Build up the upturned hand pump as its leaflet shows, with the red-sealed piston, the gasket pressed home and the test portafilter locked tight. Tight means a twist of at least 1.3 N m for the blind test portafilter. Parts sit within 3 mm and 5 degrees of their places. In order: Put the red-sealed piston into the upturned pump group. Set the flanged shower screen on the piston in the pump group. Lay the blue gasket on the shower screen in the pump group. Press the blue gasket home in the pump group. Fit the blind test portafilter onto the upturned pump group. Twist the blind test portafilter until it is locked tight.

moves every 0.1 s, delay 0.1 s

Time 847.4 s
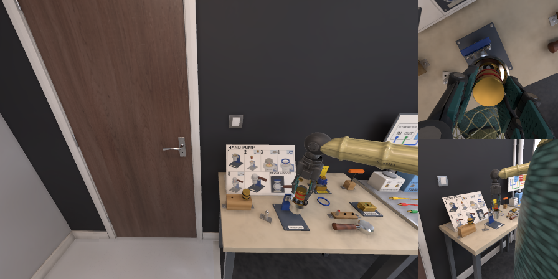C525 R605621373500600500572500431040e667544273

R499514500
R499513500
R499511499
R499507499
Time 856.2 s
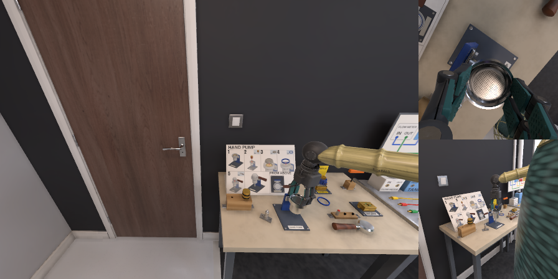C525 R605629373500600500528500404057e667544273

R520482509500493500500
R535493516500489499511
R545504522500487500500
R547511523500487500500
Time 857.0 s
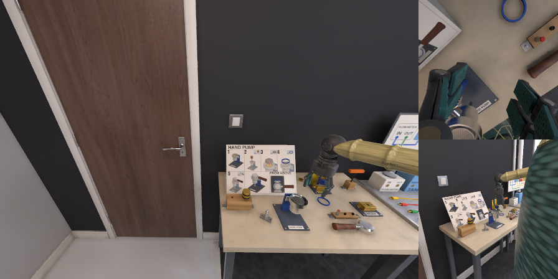C525 R639631389499600499560500420068e668551275

R544525521501486499500
R543527521501486499500
R540530520501486499500
R535531517501487499500
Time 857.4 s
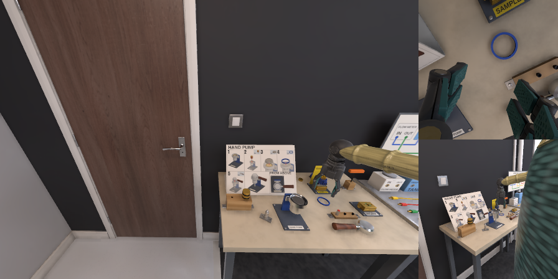C525 R656641397499600500574500433068e667559281

R524529511501490499500
R513523506501493499500
R505512503500496499500
hold
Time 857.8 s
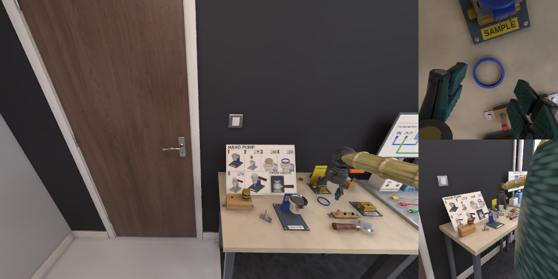C525 R666653402499600499583500444068e665565285

hold
R499499500501500499500
hold
hold
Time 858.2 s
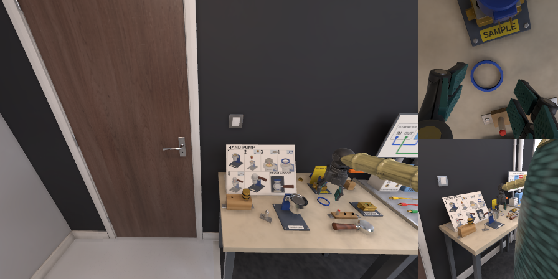C525 R666652402500600500583500444068e666565285

R498508500
R497517499
R498523499
R499524500
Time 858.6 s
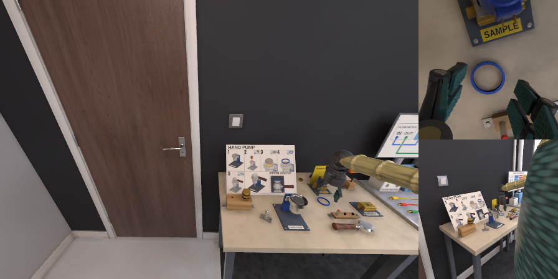C525 R665657402500600500583500444068e665567286

R499520500
R499512500
R499506500
R499502500
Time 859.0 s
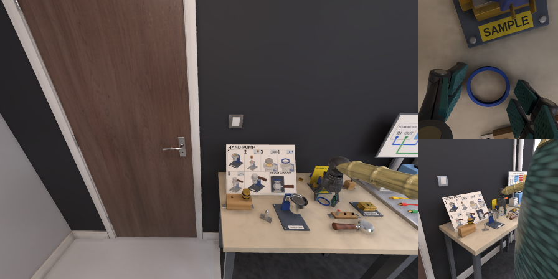C525 R665665402500600500583500444068e665570287

hold
R500500500500500500465
hold
R499499500
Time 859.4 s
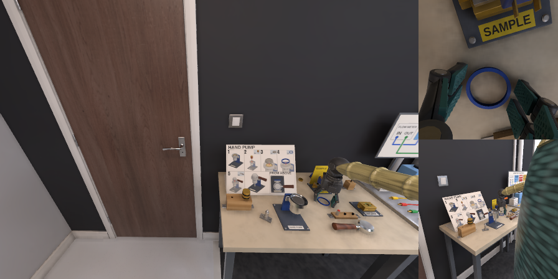C525 R665666402500600500583500444062e665570287

hold
hold
hold
hold
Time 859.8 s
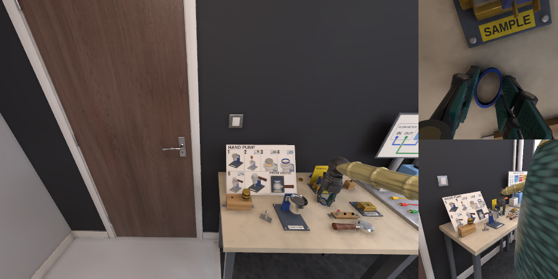C525 R665665402500600500583500444034e665570287

hold
R500492500
R500482500
R498467499500504500500
R495458497500509500500
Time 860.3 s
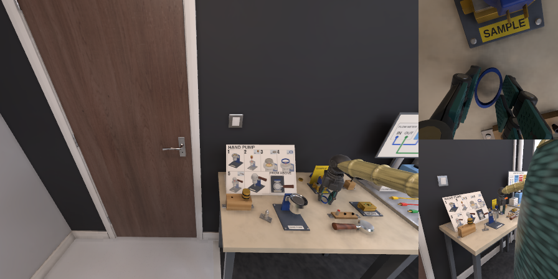C525 R664655401500600500581500441034e665567286

R485454494500516500500
R476457489500524500500
R467463485500527500500e505480485
R462467482499528501500
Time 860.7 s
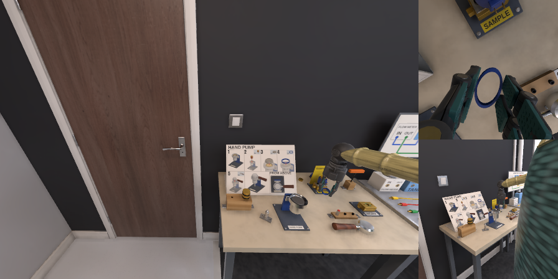C525 R653639396500600501556500417034e667557280

R459472481499528501500
R458475480499528500500
R456478479500528500500
R455480479500528501500
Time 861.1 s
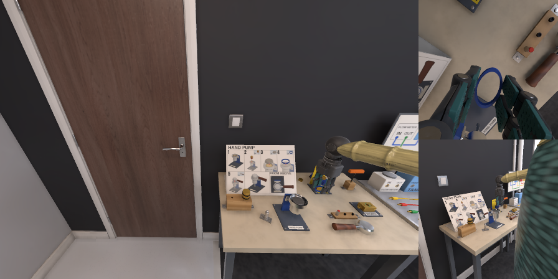C525 R635628388501600501517501401034e668549274

R454484478499528501500
R453487478499528501500
R452491478500528501500
R452494478500527501500
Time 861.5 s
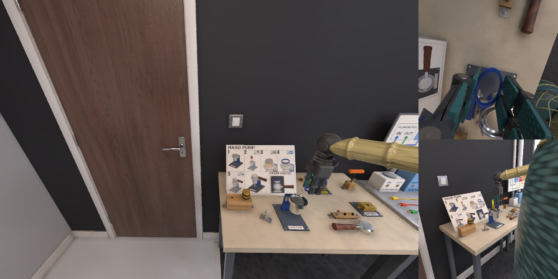C525 R615623378501600501475501403034e667542272

R460504481499524501500
R470513487499520501500
R483516493499513501500
R494513497500505501500
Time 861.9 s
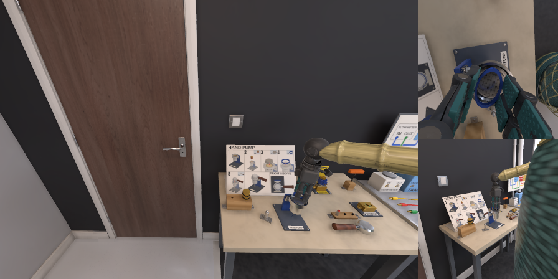C525 R605628373501600500452500412034e665539274

R498508499
hold
hold
hold
R500500500500500500530
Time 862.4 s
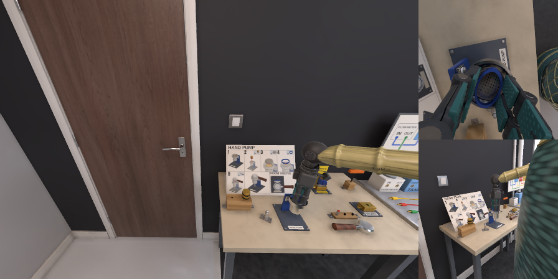C525 R605629373500600500452500412034e665540274

hold
hold
R499499500
hold
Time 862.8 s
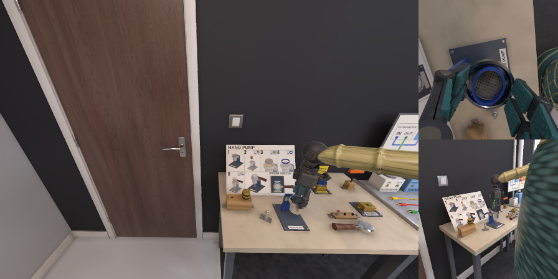C525 R605629373500600500452500412064e665540274

hold
hold
hold
R499496500
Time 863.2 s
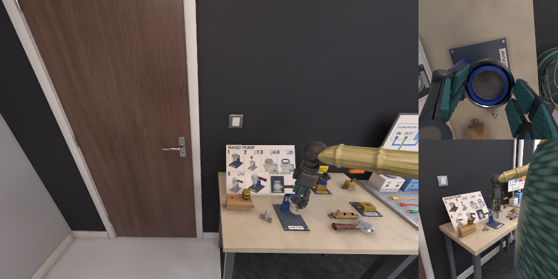C525 R605629373500600500452500412064e665540274

R500493500500500500460
R500495499500500500460
R499498499500500500460
R499500500500500500471
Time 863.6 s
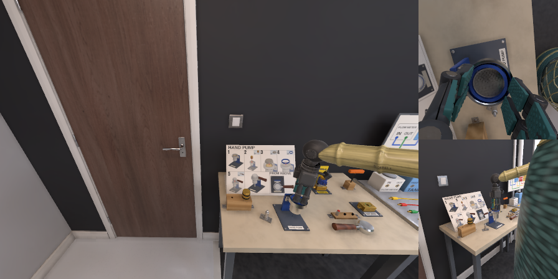C525 R605628373500600500452500412021e665540274

hold
hold
hold
R500503500
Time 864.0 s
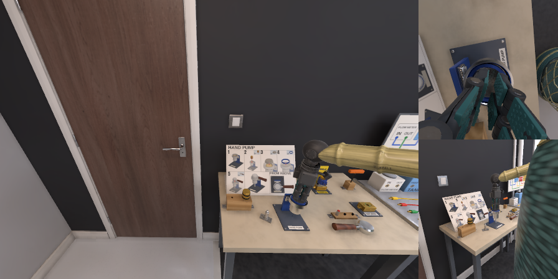C525 R605628373500600500452500412012e665540274

R500506500
R499507500
R499506500
R499505500
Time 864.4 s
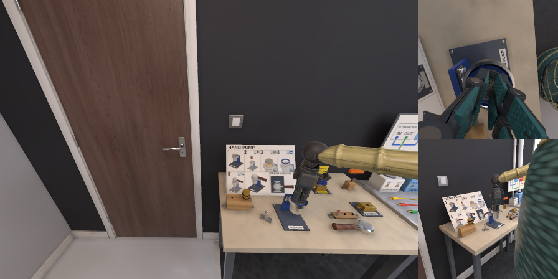C525 R605630373500600500452500412012e665541274

R500505500
R500504500
R500505500
hold
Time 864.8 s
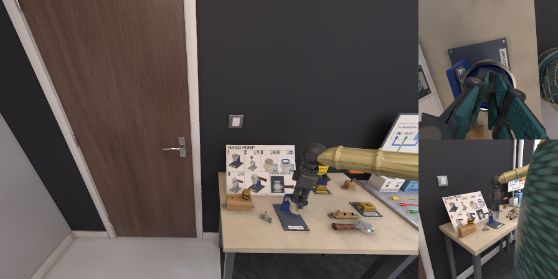C525 R605631374500600500452500412011e665541275

hold
R500492500
R502481499500503500500
R511474498500515500500
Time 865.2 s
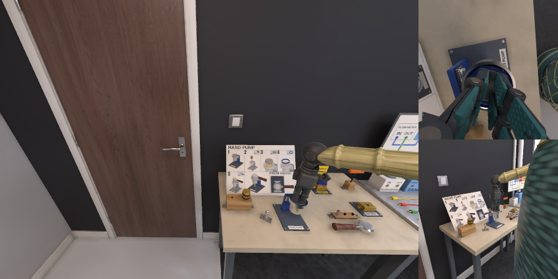C525 R605628373500600500450500413012e665539273

R522476496500528500533e506494482
R533484495500535500500e509498479
R539494494500536500500e510500478
R541500494500537500500e510502479
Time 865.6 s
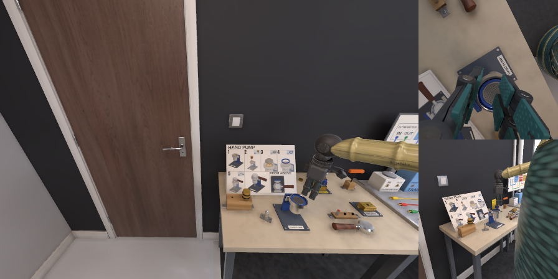C525 R620621371500600500413500451045e668538265

R540503493500538500500e510504480
R540504493500537500500e509505481
R540506493500536499500e508505483
R540507494500537499500
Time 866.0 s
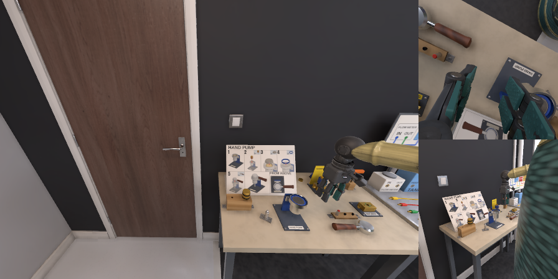C525 R636623368500600500400500498045e673540256

R540508494500537500500
R539510493500537500500
R538512493500537499500
R538513494500537499500
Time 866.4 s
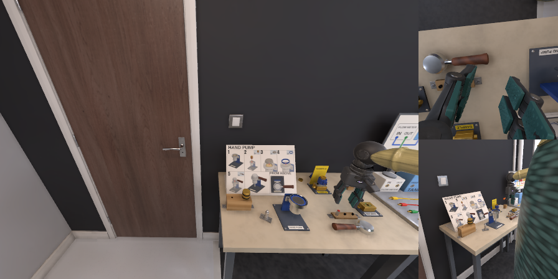C525 R655628365500600500419500558045e675543250

R538513494500536500500
R537515494500537500500
R536518494500537499500
R533521495500536499500
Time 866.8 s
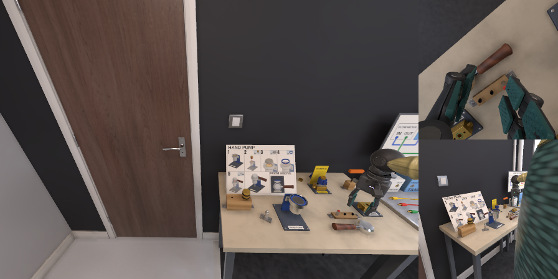C525 R670634363500600500456500590045e677545247

R529522495500534500500
R520520496500527500500
R510518498500520499500
R502510500500510499500
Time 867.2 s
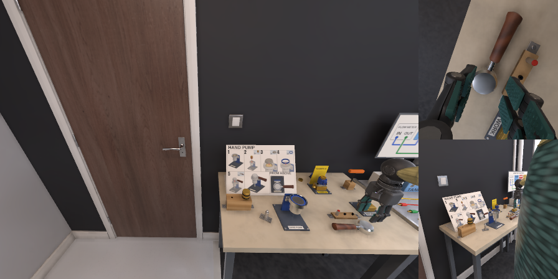C525 R679644361499600500496500600045e678548247

R499502500500503499500
R499498499
hold
hold
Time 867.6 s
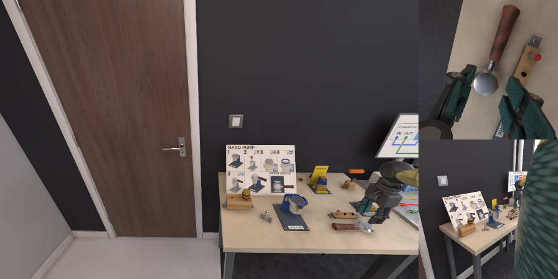C525 R679644361500600500499500600045e678548247

hold
R490505500
R480512501500501500500
R474520501
R473525501500502500500e499506509
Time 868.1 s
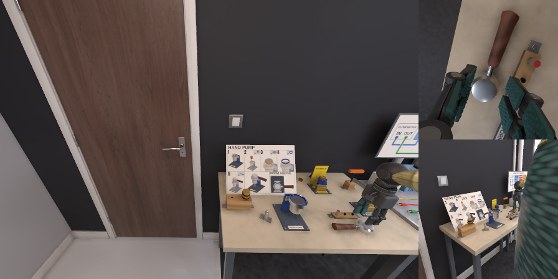C525 R674648361500600500500500600045e677548250

R479531500
R487532500
R494526500
R498516500
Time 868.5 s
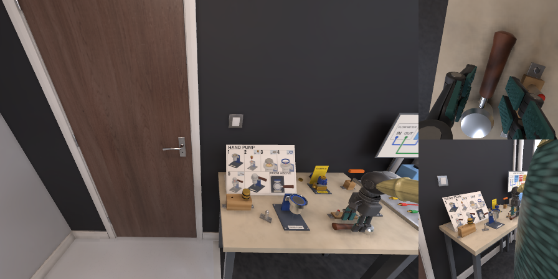C525 R666662361500600499501501600045e677551254

R499507500501501500500
R499503500
hold
R500500500
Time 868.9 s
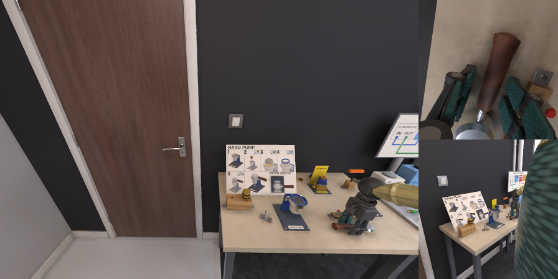C525 R666664362500600500502500600045e677552255

R500499500500500500460
R499499500500500500460
R499499500500500500460
R499500500500500500471
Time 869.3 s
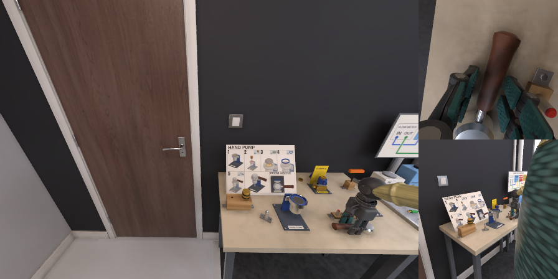C525 R666664362500600500502500600024e677552255

hold
hold
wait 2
R500490499
R499480499500499500500
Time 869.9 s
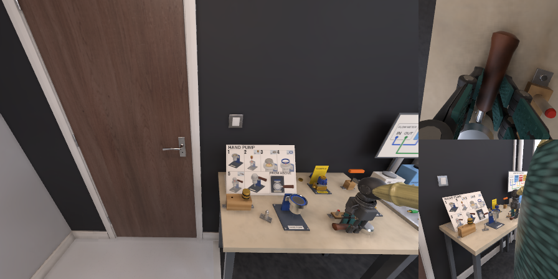C525 R666663361500600500502500600024e677552254

R499468500500493500500
R498461501500486500500
R496465502500476500500
R494472502500468499500
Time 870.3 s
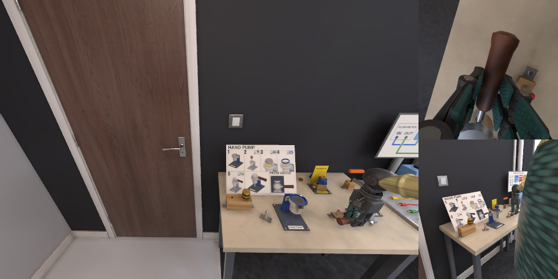C525 R666649362500600500481500598024e677548250

R492476503500464499500
R490477504499463500500
R487479505499463500500
R485480506500463500500
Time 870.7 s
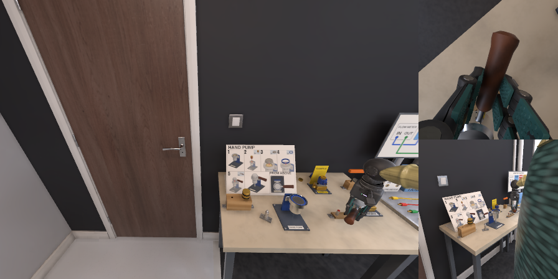C525 R662640363500600500432500574024e677546250

R484481506500464500500
R483481507500464500500e498498505
R482483508500463500500e498499506
R481485508500463500500
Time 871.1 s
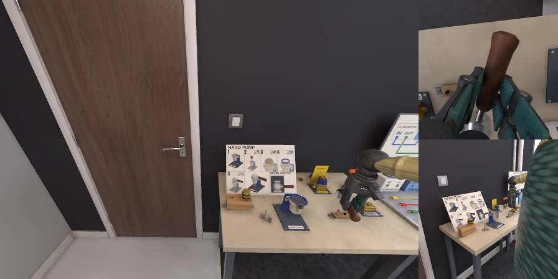C525 R655633366500600500404500527024e676545252

R481486507500463500500
R480486507500463500500
R480487508500463500500
R480488508500464500500
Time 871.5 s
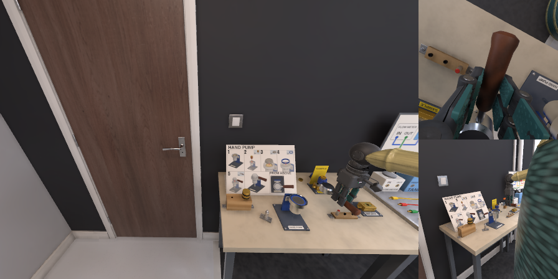C525 R647627370500600500404500471024e674543256

R479488509500464500500
R479489508500464500500
R479490508500463500500
R478491509500463500500
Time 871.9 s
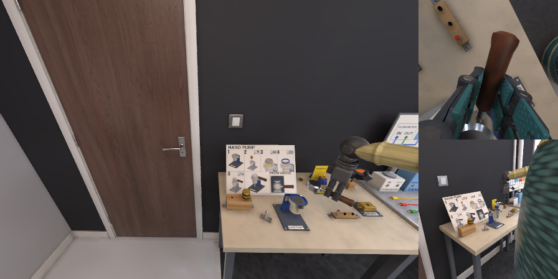C525 R637623374500600500439500421024e672542261

R478492509500464500500
R478492509500464500500
R478493509500463500500
R478494509501464500500e496504513
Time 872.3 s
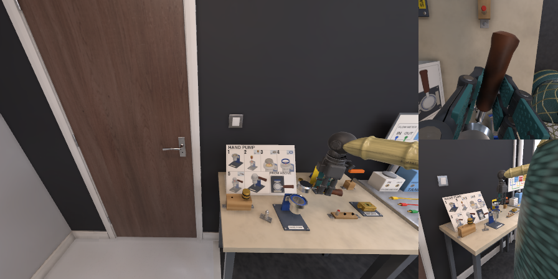C525 R628620378500600500490500400024e669541266

R477496509500463500500
R477498508500463500500
R478501509500464500500
R479503508500466500500
